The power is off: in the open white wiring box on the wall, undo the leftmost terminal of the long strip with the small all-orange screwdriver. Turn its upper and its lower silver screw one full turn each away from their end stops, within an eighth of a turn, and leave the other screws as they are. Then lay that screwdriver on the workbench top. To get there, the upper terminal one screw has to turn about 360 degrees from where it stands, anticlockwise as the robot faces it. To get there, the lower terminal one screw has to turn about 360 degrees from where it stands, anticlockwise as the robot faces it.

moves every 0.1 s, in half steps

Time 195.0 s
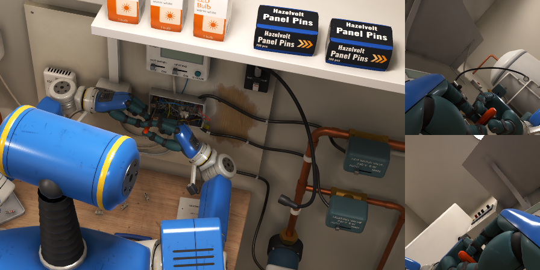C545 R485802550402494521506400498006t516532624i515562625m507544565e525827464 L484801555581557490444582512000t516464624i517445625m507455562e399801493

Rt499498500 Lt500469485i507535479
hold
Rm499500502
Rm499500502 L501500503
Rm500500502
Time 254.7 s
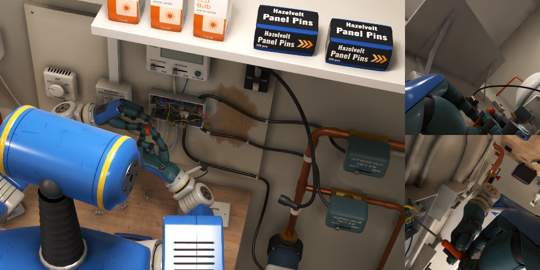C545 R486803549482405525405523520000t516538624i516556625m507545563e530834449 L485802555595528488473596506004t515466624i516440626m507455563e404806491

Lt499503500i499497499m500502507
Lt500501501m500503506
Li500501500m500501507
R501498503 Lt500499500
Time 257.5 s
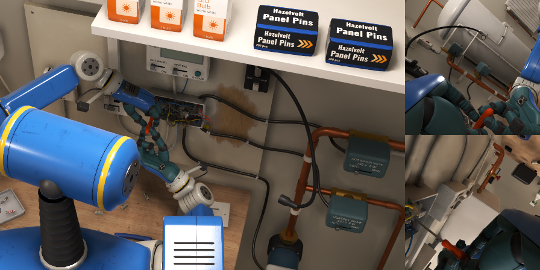C545 R486803549482405525405523520000t516538624i516556625m507545563e530834449 L485800554526596512405524520006t515468624i516438625m506457574e390774503

L500498500
hold
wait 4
L502500501
Rt505533483i507467481
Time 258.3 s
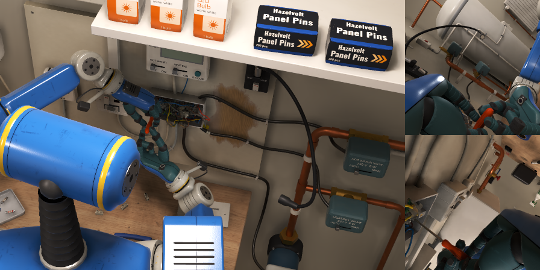C545 R485803549482405525405523520000t516538624i516556625m507545563e530834449 L485800554526596512405523520006t515468624i516438625m506457574e390774503

hold
hold
Lt500496500i500504500
L500500500
Lt500496500i500504500
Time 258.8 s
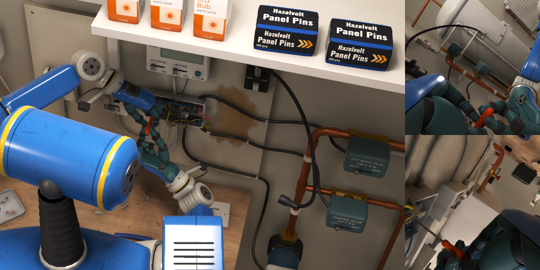C545 R485803549482405525405523520000t515538624i516557625m507545563e530834449 L486800554526596512405523520003t515466624i516440625m506457574e391774503

Lt500501500i501505500
Lt500500499i500501500
Lt501487496i502512495m500500499
Lt503473489i504524488m500500497
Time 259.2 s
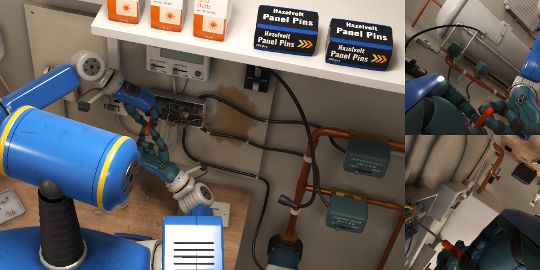C545 R485803549482405525405523520000t515538624i516557625m507545563e530834449 L486800554526596512405523520001t515466624i516443626m506457574e391774503

Lt505466483i507531482
L501498498t504467484m500500497
Lm500500497
Lm500500497
Lm500500497
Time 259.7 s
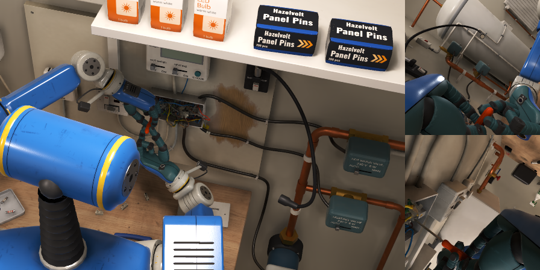C545 R485803549482405525405523520000t515538624i516557625m507545563e530834449 L486801554526596512405523520000t515463624i516444625m506456568e391774503

hold
Lm500500497
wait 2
R502498505 L501498503m500500497
R502498505499500497500 L502498505501500498500
R504498506498502488500 L501498509498500488500e499508497
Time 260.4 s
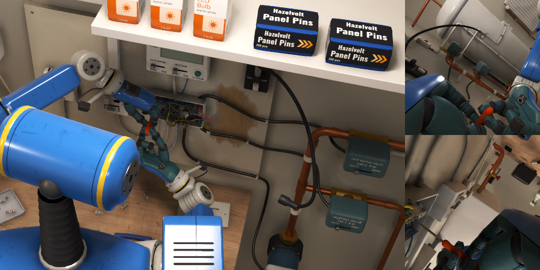C545 R485803549482405524405523520000t515538624i516557625m507545563e530834449 L486800554526596512405523520000t515463624i516444625m506456564e391774503

R506498507496502479500e526492500 L499500513496500479500m500499499
R508500507494500472500e529494497 L497502512494498472500
R508500507493500469500 L496504511493498469500
R508500507491502468500 L496504511494498467500
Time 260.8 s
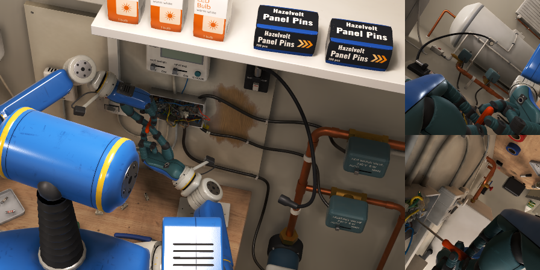C545 R486803549466410527410539519000t515538624i516557625m507545563e536833448 L486800555541591509410539519000t516463624i516445625m506455563e389780501

R508498507492502471500 L497504512495500470500
R506500507495502481500 L500502511497500480500
hold
hold
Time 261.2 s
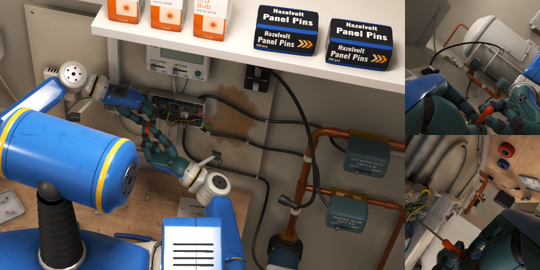C545 R486802549455416530416551518000t515538624i516557625m507545563e543831448 L485800555553584506416551518000t516463623i516444625m506455563e388786499

R504502510497500490500 L500502511498498488500
R506500511495500481500 L500504511496498479500
R508500512493500474500 L499504513495498474500
R508500512493502474500 L501504513494500476500
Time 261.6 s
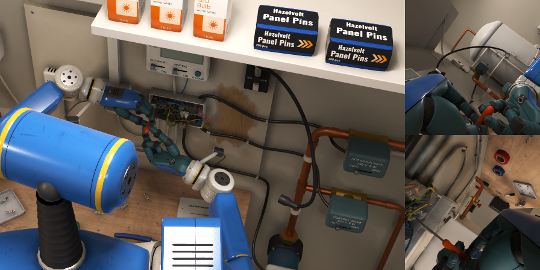C545 R486802549447421531422560516000t515538624i516557625m507545563e548829448 L485800555561579505422560517000t516463623i516444625m506455563e388791497

R507500514496502483500 L502504512496500483500
hold
R503504514
L504502512
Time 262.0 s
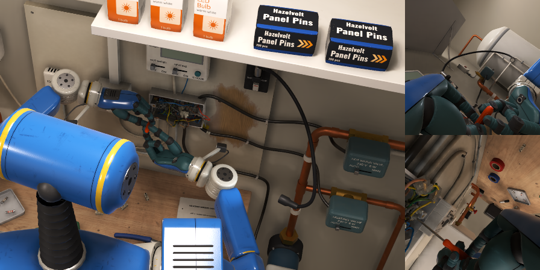C545 R486802549441426532426565516000t515539624i516558626m507545563e552827449 L485800555567575503426565516000t516462623i516444625m506455563e389793496

hold
hold
R506502513495502485500 L504504512498498484500
R508500512493502474500 L501504513495498474500
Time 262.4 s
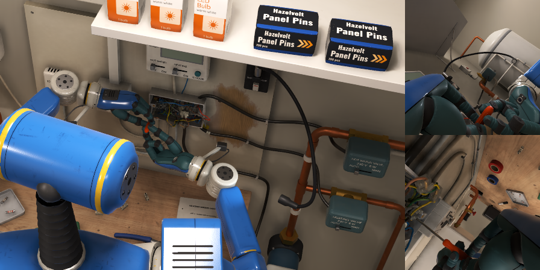C545 R486802549438429533429569515000t515539624i516558626m507545563e553826449 L485800555570571503429569516000t516462623i516444625m506455563e389794496

R508502512494502476500 L501504513494498476500
Rt506531485i508465480
L506502513
hold
hold
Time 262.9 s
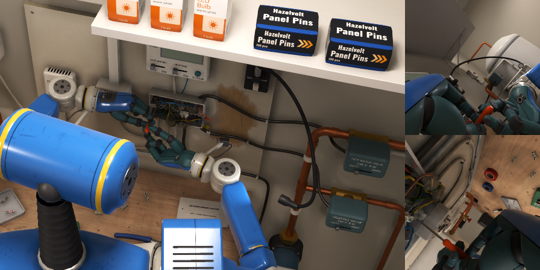C545 R486802549433434534434574514000t515539624i516558626m507545563e558822450 L485801555575566502434574514000t516462623i516443625m506455563e391798494

R503502514496502488500 L504502512498498488500t503470485i507532482
R506502513495502481500 L504504512497500481500
R506502513496502483500 L504504512496500483500
hold
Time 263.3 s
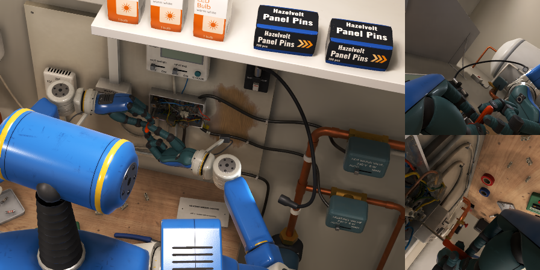C545 R486802549429439535440579513000t515539624i516558626m507545563e562819451 L485801555579561501439578513000t516462623i516443625m506455563e392801493

L506500513500498496500
hold
hold
hold
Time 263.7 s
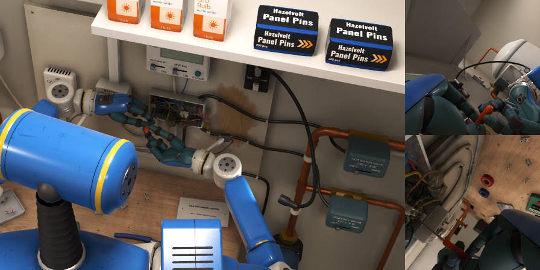C545 R486802549428440535441579513000t515539624i516558626m507545563e562819451 L485801555580559501441580513000t516462623i516443625m506455563e393801492

hold
hold
hold
hold
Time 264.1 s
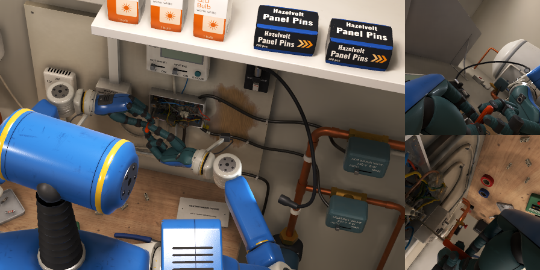C545 R486802549428440535441580513000t515539624i516558626m507545563e562819451 L485801555580559501441580513000t516462623i516443625m506455563e393801492

hold
Lt502471486i507533481
hold
hold
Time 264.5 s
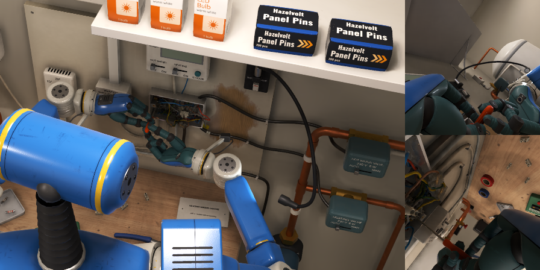C545 R486802549428441535441580513000t515539624i516558626m507545563e562819451 L485801555581559501441580513000t516462623i516443625m506455563e393801492

hold
hold
hold
R503506514497502497500 L506502513499498497500
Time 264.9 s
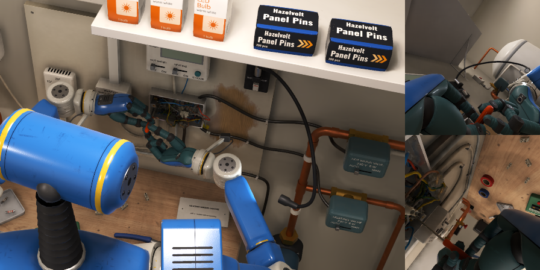C545 R486802549428441535441580513000t515539624i516558626m507545563e562819451 L485801555581559501441580513000t516462623i516443625m506455563e393801492

R506504513496502488500 L504502512497498490500
R506502513495502481500t505530485i508464479 L504504512495500481500
R506500513493502474500 L504504512493500474500
R507502514493502475500 L504504512495498474500
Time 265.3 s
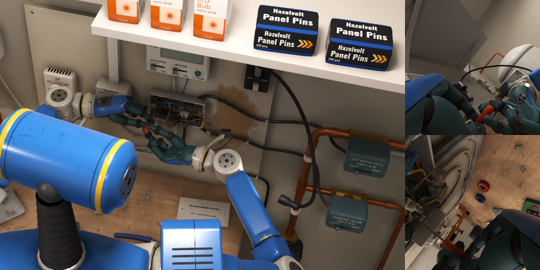C545 R486802549422449537449585511000t515539623i516558626m507545563e567814452 L484801555586551499449585511000t516462623i516443625m506455563e395804491

R506502513497502481500 L504502512497498481500
R506504513
hold
hold
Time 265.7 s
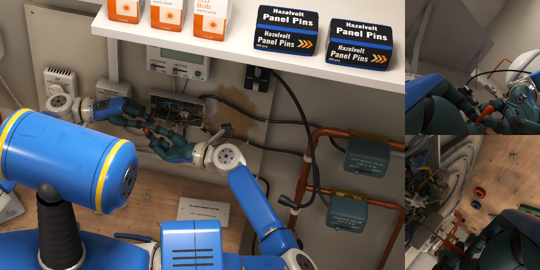C545 R487801549419455537456589510000t515539623i516558626m507545563e570810454 L485801555589545499455589510000t516462623i516443625m506455563e397807490

hold
hold
hold
Li507534480
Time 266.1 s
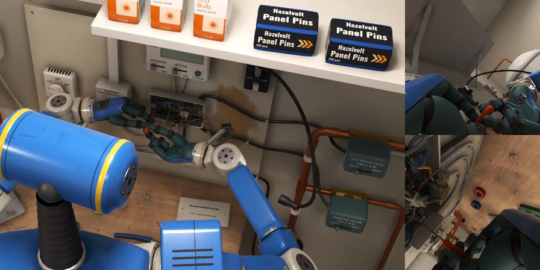C545 R486801549419455537456589510000t515539623i516558626m507545563e570810454 L485801555589545499456589510000t516462623i516443625m506455563e397807490

hold
Le500494504
R506504513496502490500 L504502512497498490500
R506502513493502480500 L504504512496498479500
